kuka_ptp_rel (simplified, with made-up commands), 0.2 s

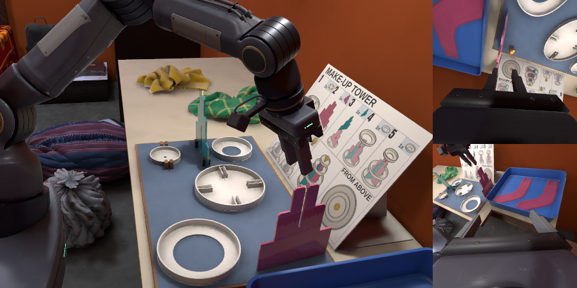R joints 49 -6 -7 115 50 71 66, 354 -365 274, 66 54 -52, 58 -81 -11, 110. L joints -5 47 40 73 -63 73 71, 597 41 233, 36 6 -93, -32 95 -6, 30. Torso joints 499. Camera 348 -528 600, 15 86 -49, 99 -15 5

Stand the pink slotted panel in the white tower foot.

L: PTP_REL {A1 -2.58, A2 3.23, A3 -0.94, A4 -4.75, A5 -1.67, A6 1.46, A7 -5.30}
